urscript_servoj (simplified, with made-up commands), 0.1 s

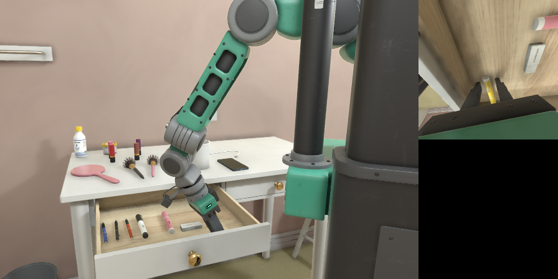R joints -96 52 22 82 18 45 -50, 102 375 675, 26 -35 -90, 70 71 -7, 38. Torso joints 541. Camera -627 146 1120, 92 33 -21, 34 -94 1
servoj([-1.6802, 0.9136, 0.3907, 1.4225, 0.3217, 0.7855, -0.8807])
rq_move(167)
set_torso([0.541])

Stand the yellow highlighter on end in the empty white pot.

servoj([-1.6804, 0.9147, 0.3902, 1.4213, 0.3220, 0.7864, -0.8809])
rq_move(255)
